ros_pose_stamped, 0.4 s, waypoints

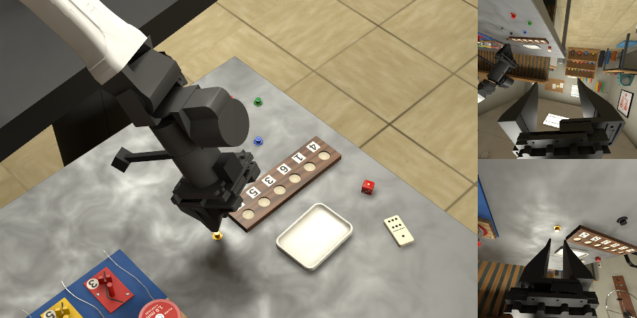R 511 -179 40, 49 13 -86, -24 97 0, 24. L 295 206 169, 86 -33 -39, 26 94 -22, 75. Camera 956 -634 952, -42 47 -78, 76 65 -1
right_pose: {position: {x: 0.5110, y: -0.1786, z: 0.0400}, orientation: {x: -0.117, y: 0.958, z: 0.034, w: 0.260}}
right_gripper: {position: 0.0241}
left_pose: {position: {x: 0.2947, y: 0.2060, z: 0.1693}, orientation: {x: 0.054, y: 0.833, z: -0.163, w: 0.526}}
left_gripper: {position: 0.0750}

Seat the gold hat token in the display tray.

right_pose: {position: {x: 0.5107, y: -0.1798, z: 0.0201}, orientation: {x: -0.116, y: 0.959, z: 0.031, w: 0.258}}
